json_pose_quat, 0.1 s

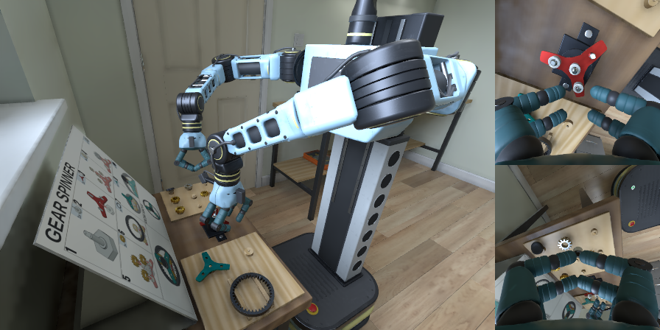R 470 -190 68, 9 25 -97, -94 35 0, 2, tips 19 -9 109, 19 10 109, -19 6 107, -19 -6 107. L 461 51 33, 1 1 -100, -91 -41 -1, 28, tips 19 23 109, 19 -22 109, -19 -22 109, -19 21 109. Base. Camera 651 480 449, -44 -77 -46, -88 48 3
{"right": {"position": [0.470, -0.190, 0.068], "rotation": [0.108, -0.565, 0.814, 0.075], "gripper": 0.002, "thumb": [0.019, -0.009, 0.109], "index": [0.019, 0.010, 0.109], "middle": [-0.019, 0.006, 0.107], "ring": [-0.019, -0.006, 0.107]}, "left": {"position": [0.461, 0.051, 0.033], "rotation": [0.006, -0.839, 0.544, 0.000], "gripper": 0.028, "thumb": [0.019, 0.023, 0.109], "index": [0.019, -0.022, 0.109], "middle": [-0.019, -0.022, 0.109], "ring": [-0.019, 0.021, 0.109]}, "base": [0.000, 0.000, 0.000]}

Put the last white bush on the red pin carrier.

{"right": {"gripper": 0.001, "thumb": [0.019, -0.004, 0.106], "index": [0.019, 0.004, 0.104], "middle": [-0.019, 0.003, 0.105], "ring": [-0.019, -0.003, 0.105]}, "left": {"position": [0.461, 0.051, 0.037], "gripper": 0.029, "ring": [-0.019, 0.022, 0.109]}}
